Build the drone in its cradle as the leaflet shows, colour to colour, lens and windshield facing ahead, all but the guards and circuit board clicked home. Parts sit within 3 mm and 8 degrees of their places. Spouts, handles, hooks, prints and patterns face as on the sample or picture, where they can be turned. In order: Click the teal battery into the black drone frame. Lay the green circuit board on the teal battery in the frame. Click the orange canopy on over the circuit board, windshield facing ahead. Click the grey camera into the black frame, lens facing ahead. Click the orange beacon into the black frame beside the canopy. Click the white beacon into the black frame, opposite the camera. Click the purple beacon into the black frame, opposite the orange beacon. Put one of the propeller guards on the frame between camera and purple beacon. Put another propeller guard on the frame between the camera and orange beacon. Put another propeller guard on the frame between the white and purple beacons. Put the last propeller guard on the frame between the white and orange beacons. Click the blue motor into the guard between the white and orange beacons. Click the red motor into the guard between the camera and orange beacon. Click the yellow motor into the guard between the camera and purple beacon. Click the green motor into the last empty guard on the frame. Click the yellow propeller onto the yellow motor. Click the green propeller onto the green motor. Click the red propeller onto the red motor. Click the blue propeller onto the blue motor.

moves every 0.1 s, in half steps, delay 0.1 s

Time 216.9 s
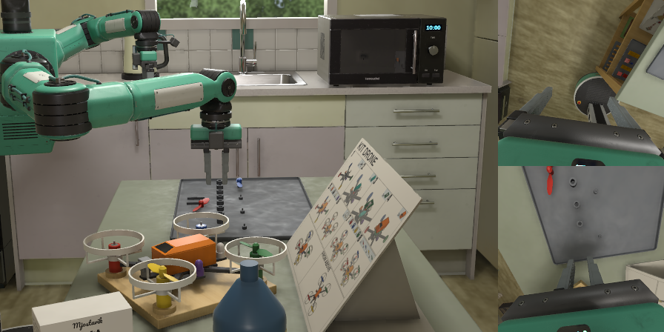C514 R481612648500600499600500504024e414559582 L422587821500600501525501403110e361543890

R473530603500520500500e564506537
R473536603500520500500
R475542599500520500500
R475546594500520500500
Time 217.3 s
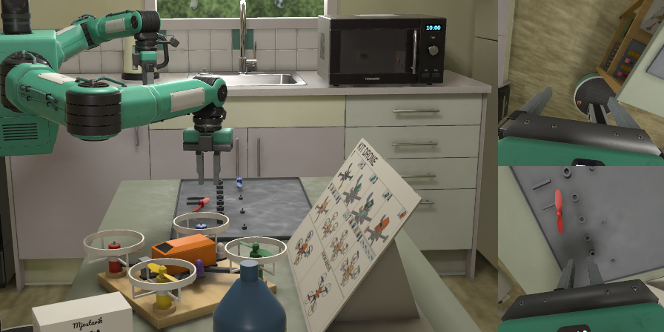C514 R475619671500600499599500488024e428561590 L422587821499600501525501403110e361544890

R475542584500518500500
R480534572502514499500
R486524552502510499500
R490514533502506499500
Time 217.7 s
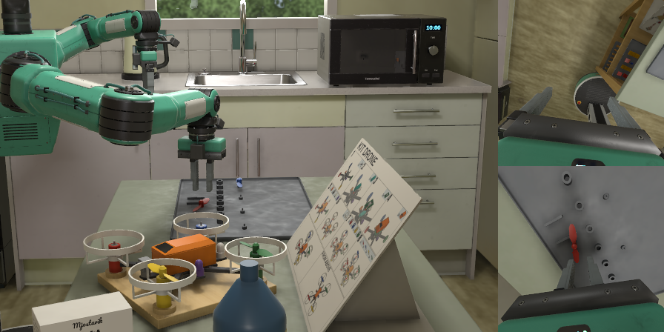C514 R470628689500600499597500475024e440566601 L422587821500600501525501403110e361543890

R495508515
R498502504
hold
hold
